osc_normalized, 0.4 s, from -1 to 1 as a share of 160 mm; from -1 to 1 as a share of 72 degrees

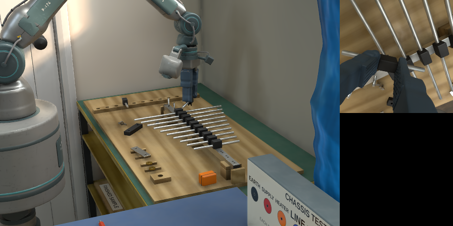R 603 6 123, -5 -7 -100, -58 -81 9, 26. Base. Camera 177 -1748 707, 19 92 -33, 97 -22 -5

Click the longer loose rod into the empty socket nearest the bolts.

[-0.002, -0.603, 0.017, 0.002, -0.004, -0.191, 0.63, 0.000, 0.000, 0.000]
